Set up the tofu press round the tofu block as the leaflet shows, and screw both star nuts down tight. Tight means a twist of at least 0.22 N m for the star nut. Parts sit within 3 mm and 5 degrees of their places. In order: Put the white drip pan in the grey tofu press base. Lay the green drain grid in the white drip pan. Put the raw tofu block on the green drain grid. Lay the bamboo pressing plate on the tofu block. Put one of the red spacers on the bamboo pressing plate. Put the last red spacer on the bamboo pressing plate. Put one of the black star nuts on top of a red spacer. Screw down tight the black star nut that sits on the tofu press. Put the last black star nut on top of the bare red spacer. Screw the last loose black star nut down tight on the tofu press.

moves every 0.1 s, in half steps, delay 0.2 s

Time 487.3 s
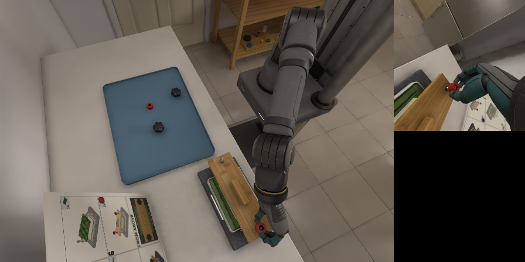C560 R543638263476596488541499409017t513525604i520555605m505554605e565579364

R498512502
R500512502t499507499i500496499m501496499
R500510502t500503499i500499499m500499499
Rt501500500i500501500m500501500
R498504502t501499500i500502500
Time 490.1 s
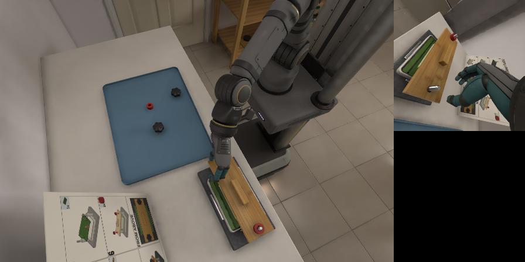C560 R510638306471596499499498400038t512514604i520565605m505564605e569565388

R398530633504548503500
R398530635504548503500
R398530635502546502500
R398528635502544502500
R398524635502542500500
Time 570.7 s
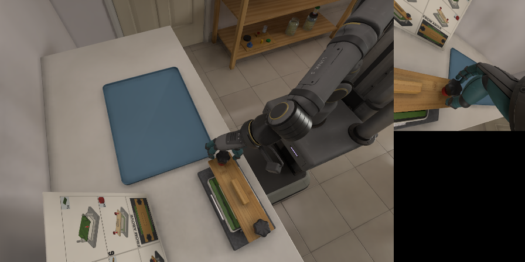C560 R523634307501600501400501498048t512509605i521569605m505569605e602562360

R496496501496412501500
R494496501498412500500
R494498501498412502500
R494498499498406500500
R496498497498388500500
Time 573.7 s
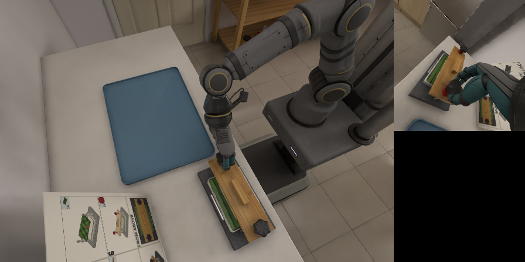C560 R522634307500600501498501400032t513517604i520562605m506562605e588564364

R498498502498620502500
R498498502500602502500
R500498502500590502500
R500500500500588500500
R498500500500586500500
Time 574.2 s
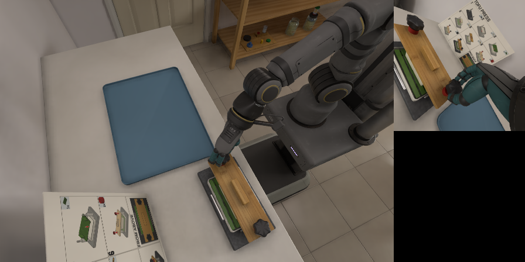C560 R522634307500600501420501440032t513518604i520563605m505562605e605561362

R498500502500588500500
R498500502500598500500
R498500502500612502500
R496498501500626502500e399520483
R496498501500636502500
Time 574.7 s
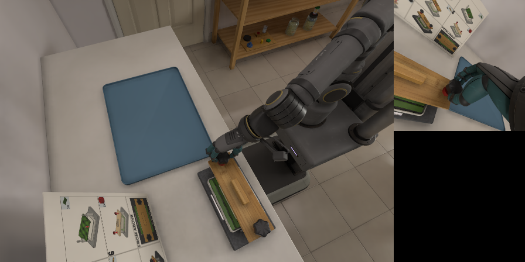C560 R523635307501600500400501507032t513518604i520563605m505562605e601562360

R495498503500642500500
R497500504502642500500
R497500504502638498500
R499500504502628498500
R499500504502600498500t502507499i500497499m500498499
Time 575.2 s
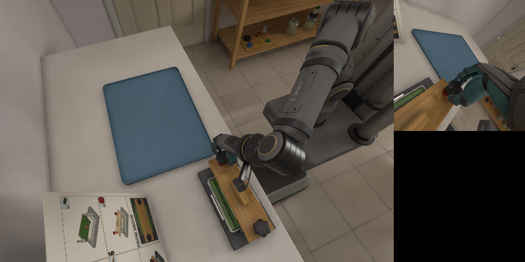C560 R522634307499600499465501594032t512516604i520561605m505561605e577572350

R499498504502558498500t501500500i501500500m500499500
R499498504500502498500t500499500i500501500m500501500
R500498502500448498500t501499500i500502500m500502500
R500498502500404498500t501499500i499503500m500503500
R502498502500378500500t500498500i500504500m500503500
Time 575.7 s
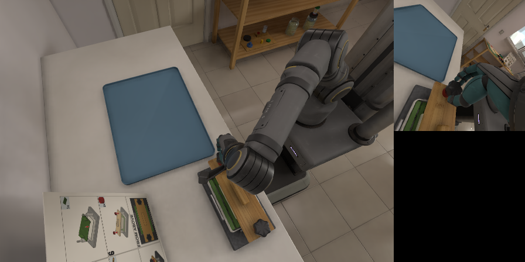C560 R522634307500600500487500599036t512514604i520562605m505563605e572577345

R502498502500366500500t500494500i500506500m500505500
R502500502500360500500t500494500i500505500m500505500
R502500502500360500500t501496500
R502500502500362500500t501499500m501502500
R502500500498372500500
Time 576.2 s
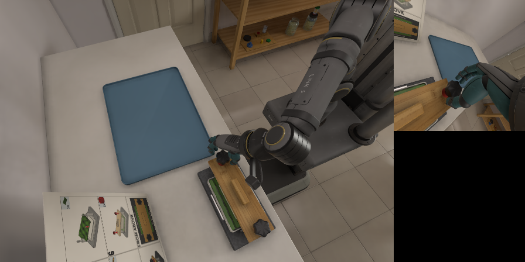C560 R522635307500600500405500532048t512508604i520569605m505569605e592564358

R498498502498388500500t500501500
R496496501498404502500
R494496501498412502500
R494496501498414500500
R494498501498414500500
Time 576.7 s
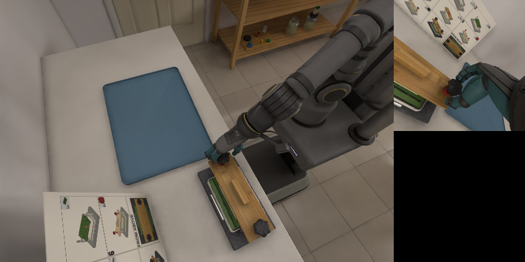C560 R523635307500600501409501459048t513509604i520569605m506569605e606561361

R496498499498410500500
R496498497498394500500
R498498498498376500500
R496498499498364500500
R498500500498358500500
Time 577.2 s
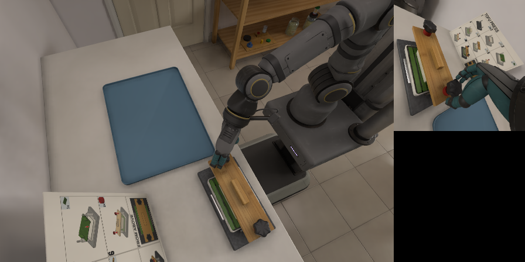C560 R522634307500600501461501408048t513509604i520569605m506569605e597562363

R498500502498358500500
R500500502498356498500
R500500502500358498500
R499502504502358498500t500503500i500498500m500498500
R497502504502368500500t500508500i500492500m500492500
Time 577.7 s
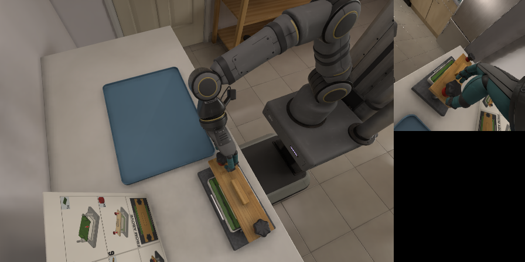C560 R522634307500600499571500430047t513509604i520569605m506569605e571573361

R498502502502380500500t500505500i500494500m500494500
R500500502502418500500t500505500i500498500m500498500
Rt501509498i499497499m500497499
Rt501513498i499495499m500495499
Rt501513498i499494499m500494499
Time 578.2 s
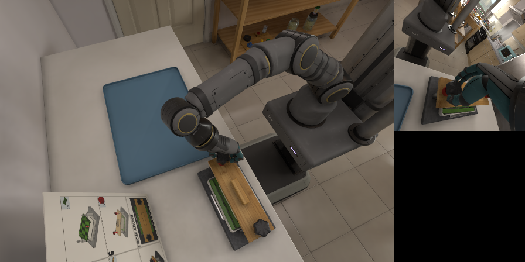C560 R522635307500600500599500489035t513516604i520564605m506564605e560586351

Ri500494499m500494499
R500498502500504500500t500513498i500493500m500493499
R500500502500534500500i500494499
R500500502500572500500
R500500502500608500500t501513497
R500500500500630500500
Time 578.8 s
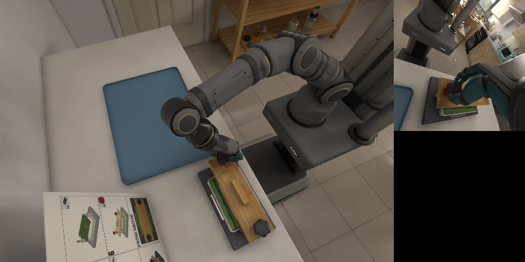C560 R522635307499600500596501472032t512518604i520562605m506563605e561583354

R500500500498638500500
R500500500498642500500
R498500502498642500500
R498500502500642500500
R498500502500642500500
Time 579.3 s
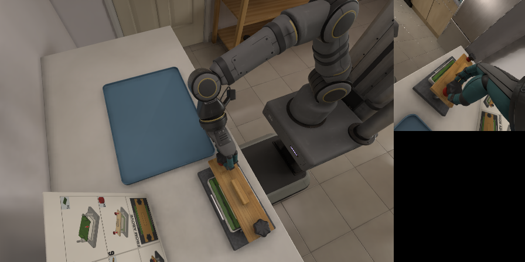C560 R522635307500600500514500401032t513518604i521562605m506563605e581567363

R498500502500638500500
R498500502500624502500
R498500502500604502500
R498500502500590502500
R498500502500586500500
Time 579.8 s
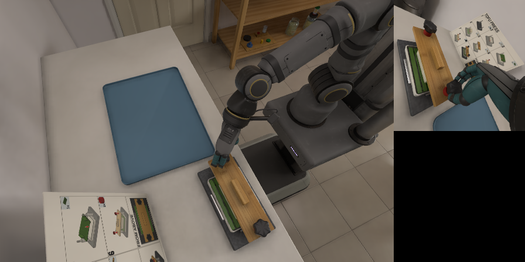C560 R523635307500600501427501431032t513518604i521562605m506563605e603561362

R498500502500586500500
R498500502500586500500
R498500502502592500500t502512498m499492498
R497500504502608500500
R497500504502624500500e410516483
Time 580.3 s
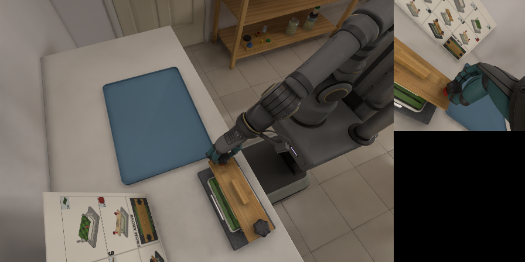C560 R523635307501600500400501491032t514518604i521562605m506563605e604561361

R495500503502636502500
R495500503502642502500
R497500504502644500500
R497500504502640500500t499513497m500494498
R499502504502630498500
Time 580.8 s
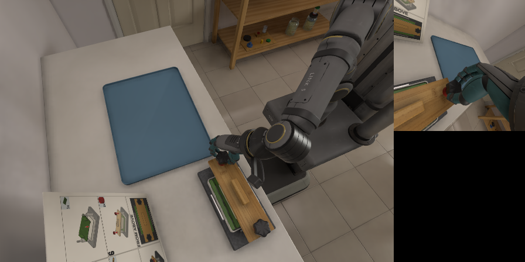C560 R522635307500600499433501575032t515517605i520562605m505562605e582568354

R499502504502610498500t500509498i499497500m500496499
R499500504502570498500t501502500i500499500m500499500
R500498502502522498500t501500500i500501500m500501500
R500498502502462498500t501499500i500502500m500502500e511486516
R500498502500416500500t501499500i500503500m500502500
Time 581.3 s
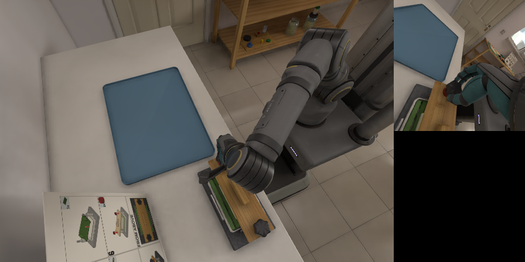C560 R522635307500600500497500600034t513515605i520561605m505562605e571578344

R502498502500384500500t501498500i500503500m500503500
R502498502500368500500t500493500i500507500m500506500
R502500502500360500500t499494500i500505500
R502500502500358500500t499496500
R502500502500360500500t499499500
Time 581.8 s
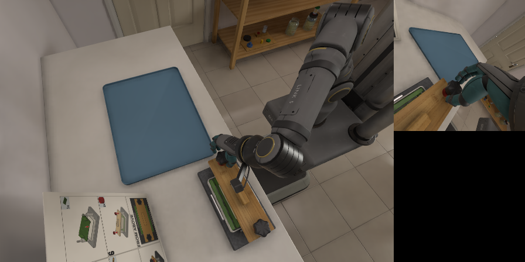C560 R522635307501600500418501557047t514509605i520568605m505569605e585567355

R502500502500366500500
R498498502498384500500t499501500
R496496501498400502500
R494496501498412502500
R494496501498414502500
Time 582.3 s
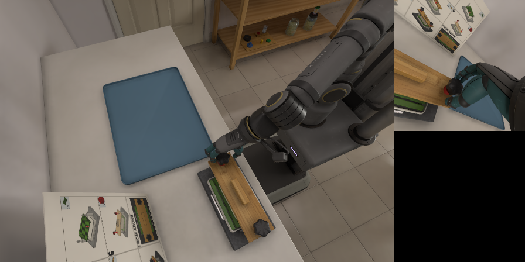C560 R523636307501600501403502476047t513509605i520569605m505570605e605561361

R494498501498416500500
R496498499498414502500
R496498499498404500500
R496498497498384500500
R496498499498368500500
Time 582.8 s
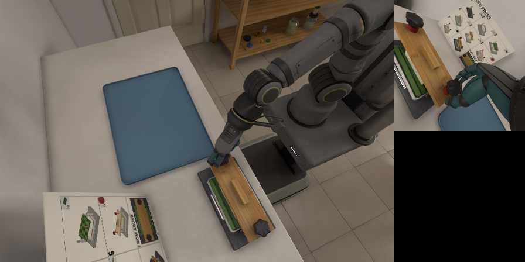C560 R522635307500600501445501416047t513509605i520569605m505570605e602561362

R498498500498360500500
R498500502498358500500
R500500500498356498500
R500502502500356498500
R500502502500358498500
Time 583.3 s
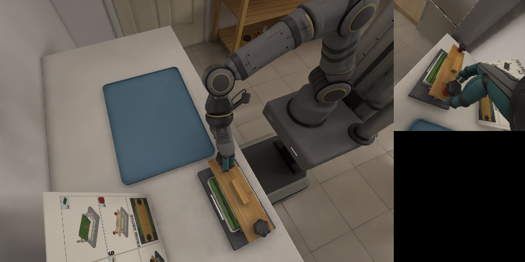C560 R522635307499600500547500412047t513509605i520569605m505570605e578569363

R499502504502364500500t500505500i500494500m500494500
R498500502502374500500t500510500i500489500m500489500
R500500502502402498500t500501499i500498500m500497500
R500500502502444498500t500505499i499498500m500498499
Rt500509498i499496499m500497498
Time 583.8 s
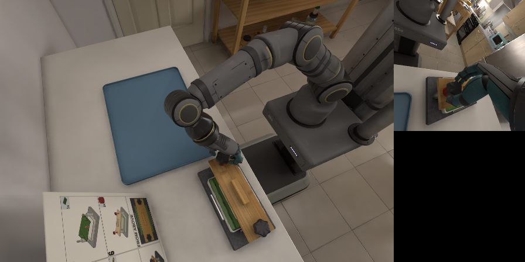C560 R522635307500600499598500480035t513515605i521563605m505563605e560585353

Rt501514498i499492499m500494498
R500500502502498500500m500494499
Rt501512498m500493499
Rt501513498i499493499
hold
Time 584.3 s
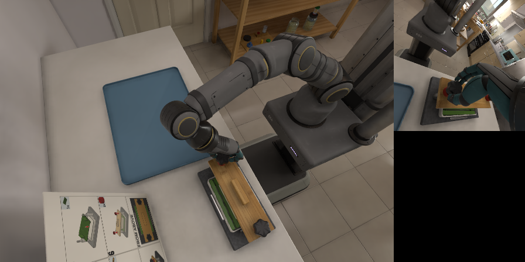C560 R522635307500600500600500490032t513517604i520562605m505562605e559587351

R500500502500522500500t502522494i499489498m500489497
R500500502500558500500t503533487i498483495m499483494
R500500502500596500500t504535486i498482495m499483494
R500498502500622500500t504536485i498481494m499481493
R500498500500636500500
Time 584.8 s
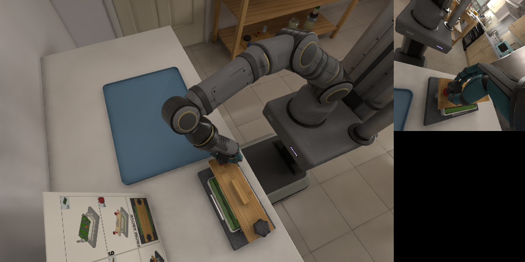C560 R522635307500600501589500454030t512518604i521561605m504561605e562582356

R500498500498642502500t504534486i497481495m500482494
R500498502498642502500t504531489i497484496m501485495
R498500502500642500500t504527491i497486497m501487496
R498500502500642500500t503522494i497489498m501489497
R498500502500642500500t503517496i497491498m500492498
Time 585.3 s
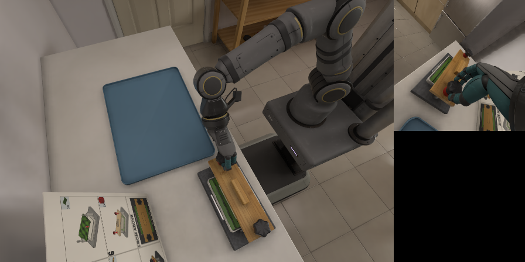C560 R522635307500600500513500401030t512518604i521560605m505561605e584566364

R499500504500630502500t502513497i498492498m500493498
R499500504500612502500t501511497i498493498m500494498
R499500504500596500500t501513497i498491498m500492498
R500500502500588500500t501521494i498486497m500488496
R500500502500584500500t503532488i497480494m500482493
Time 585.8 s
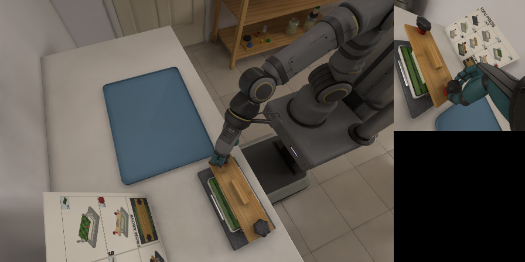C560 R522635307501600500426501432032t514518604i521563605m505562605e604561362

R500500502502584500500t503535486i497478494m500481493
R498500502502586500500
R498500502502600500500m499481493
R498500502502618500500t503532487i497480494m499482493
R498500502502632502500t503529490i497482495m499484495
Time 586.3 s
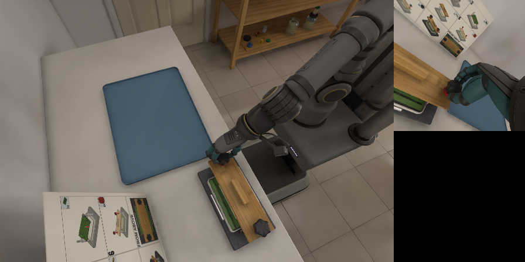C560 R523635307501600499400501502030t513519604i521562605m505562605e603561361

R495500503504640503500t502525492i497484496m500487496
R495500503504642501500t502522494i497486497m500489497
R497500504504642499500t501519495i497488497m501491497
R497500504502634498500t501517496i497490498m501492498e405568437
R499500504504622499500t501514497i498493499m501494499
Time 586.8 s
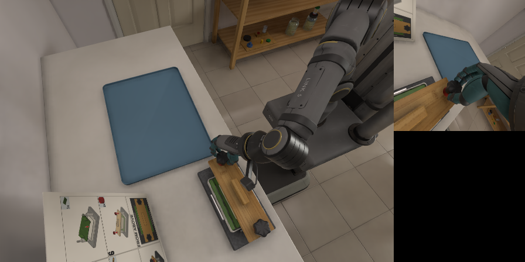C560 R522635307500600499453501588031t513517605i521561605m505561605e580569351

R500500502502586498500t501506499i500497499m500498499
Rt501500500i501500500m499500500
R500498502502484500500t501500500i501501500m499501500
R500498502502434500500t501499500i500502500m500502500
R500498502500394500500t500499500i500502500m500502500
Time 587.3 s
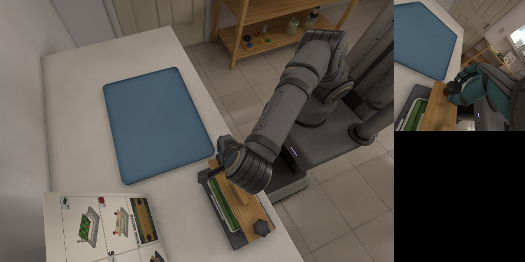C560 R522635307500600500490500599034t513515605i521562606m504562605e571578344

R500498502500374500500t500496500i500504500m500504500
R499498504500366500500t499491499i499508500m500508500
R500498502500362500500t499493499i499506500m501506500
R500500502500362500500t500497500m501503500
R502500500500364500500t500501500
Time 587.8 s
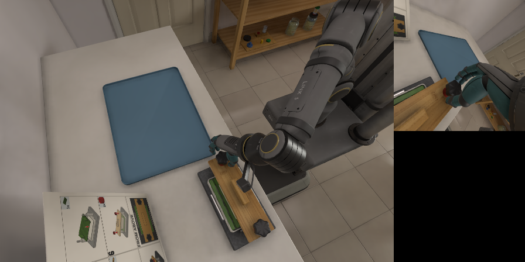C560 R522636307501600500412501548049t513507604i521569606m505569605e588565356

R500498502500378500500
R498498502498396502500
R496496501498410502500
R496496501498416502500
R496496501498416500500
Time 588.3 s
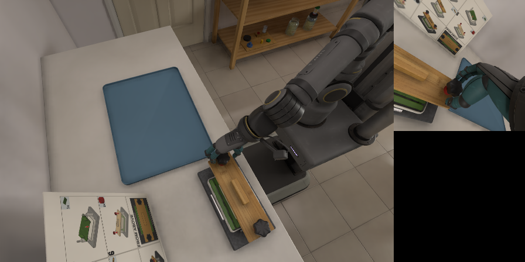C560 R523636307501600501404501471048t513509604i520570605m505569605e605561361

R496498501498416500500
R494498499498410500500
R496500499498394500500
R496498499498376500500
R498498500498364500500e395526511
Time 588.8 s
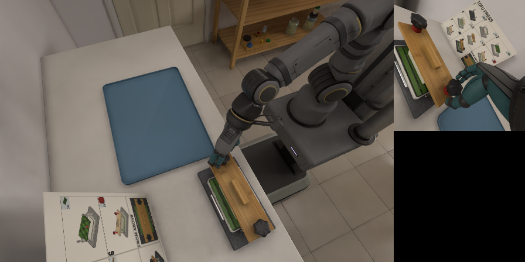C560 R522636307501600501452501412048t513509604i520570605m505569605e600562362

R498498500498360500500
R498500500498358500500
R498500502498360500500t500504500i500497500m500496500
R500502502500370498500t500509500i500491500m500491500
R499500504500390498500t500502500i500497500m500497500
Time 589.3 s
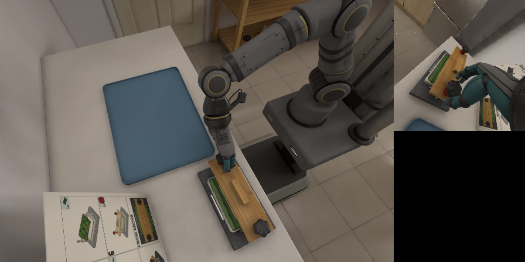C560 R522635307499600500553500415045t513510604i520568606m505567605e576570363

R500500502500428498500t500511499i499495499m500495499
Rt502524494i499489497m500489496
R500500502t503536487i498482496m499483494
Rt503534487i498482496m499483494
Rt504534486i498481495m499482493
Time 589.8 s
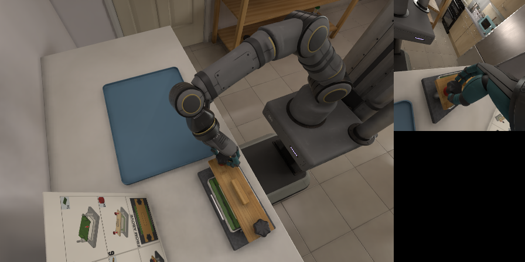C560 R522636307500600500583500444031t512519604i520562605m505562605e565579360

R502500502502508500500t504534486m500482494
R500500502502538500500
R502500502500574500500
R502500502500606500500
R500500502500624500500
R500500502500630500500
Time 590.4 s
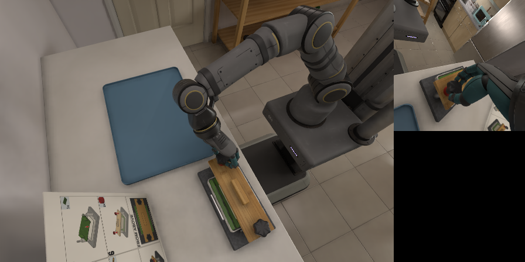C560 R522636307500600500564500423030t511518604i521561605m505562605e572573363

R500500502500632502500t507535485
R500500502500632502500
R500500502500630500500
R500500502500616500500
R500500502500602500500
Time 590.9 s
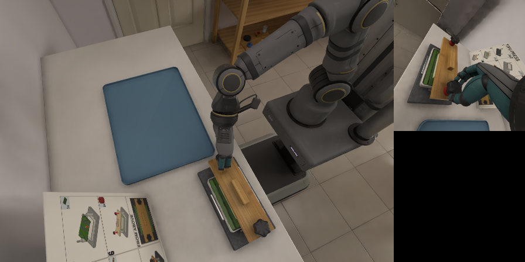C560 R522636307500600501462501407030t512519604i521562605m505561605e596562363

R500500502500592502500
R500500500500586502500
R500500500500584502500
R500500500500566502500
R498500500500540502500
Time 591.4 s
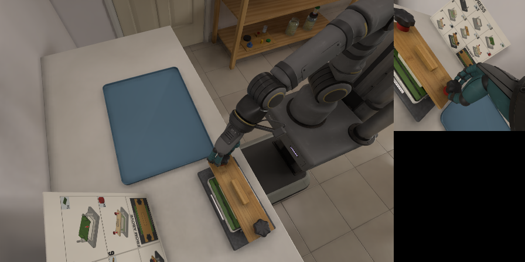C560 R522636307501600501413501450030t513519604i521562605m505561605e606561362

hold
hold
hold
R498500502500502500500
R498500502500514500500
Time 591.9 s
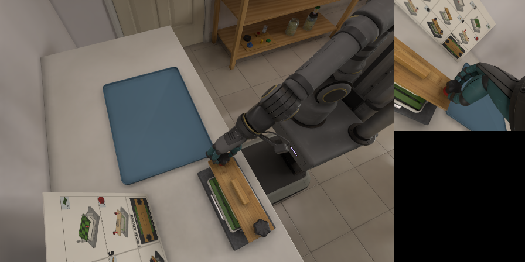C560 R522636307500600500404500472030t513519604i521562605m505561605e606561361

R498500500500528500500
R498500500500538500500
R498500500500540500500
R498500500500542500500
R498500500500542500500
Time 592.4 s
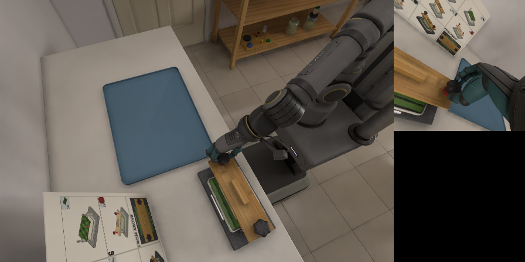C560 R523636307500600500400500491030t513519604i521562605m505561605e604561361

R498500500500542500500
R498500502500542500500
R498500500500542500500
R498500502500542500500
R498500500500540500500
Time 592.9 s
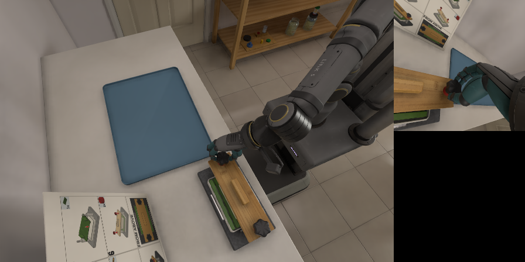C560 R523636307500600500403500523030t514519604i521562605m505561605e597562359

R496500501500540500500
R496500501500542500500
R498500502500542500500
R498500502500542500500e458516487
R498500502500542498500
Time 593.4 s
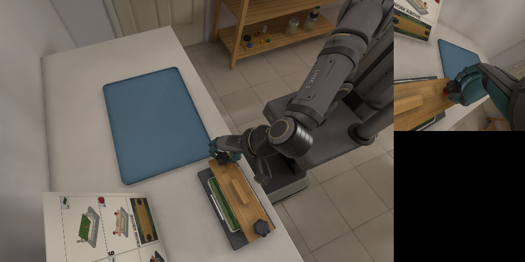C560 R523636307500600500415500552030t513519604i521562605m505561605e589565357

R496500501500542498500
R498500502500542500500
R498500502500542500500
R497500504500542500500
R497500504500542498500
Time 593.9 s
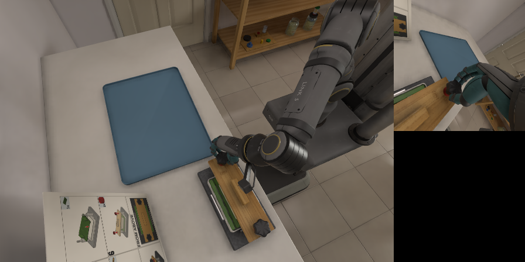C560 R522636306499600500435499576030t509519604i521561605m506561605e581569353

R499500504500542498500
R499500504500542500500t512535485i496483495
R499500504500542500500
R499500504500534500500t515536485
R500500502500526500500
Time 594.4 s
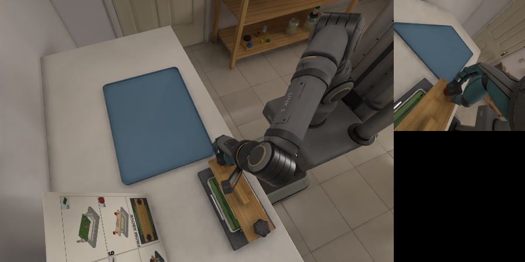C560 R522636306500600501462499592030t506519603i521560605m506562605e576573348

R498500502500518500500
R498498502498516500500t517536484i496482494
R496498501498516500500
R494500501498516500500
R494500501500524500500t518536484m499486494
